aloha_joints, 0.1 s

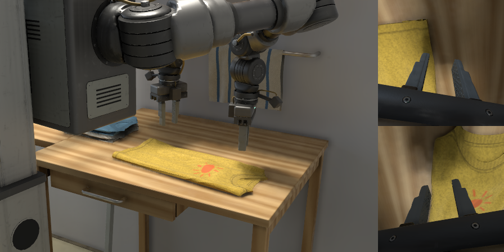R joints 102 32 -121 107 -63 2 53, 500 -249 80, 0 0 -100, -94 -34 0, 34. L joints 99 1 -118 82 -63 12 62, 544 43 80, 0 0 -100, 94 -34 0, 36. Torso joints 690. Base. Camera -611 -807 524, 79 53 -31, 56 -83 3
[1.725, 0.016, -2.058, 1.436, -1.108, 0.215, 1.088, 0.33, 1.780, 0.553, -2.118, 1.872, -1.104, 0.041, 0.931, 0.31, 0.690, 0.000, 0.000, 0.000]

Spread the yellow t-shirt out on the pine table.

[1.732, -0.030, -2.070, 1.419, -1.093, 0.231, 0.977, 0.35, 1.786, 0.530, -2.123, 1.940, -1.093, 0.021, 0.871, 0.34, 0.688, 0.000, 0.000, 0.000]
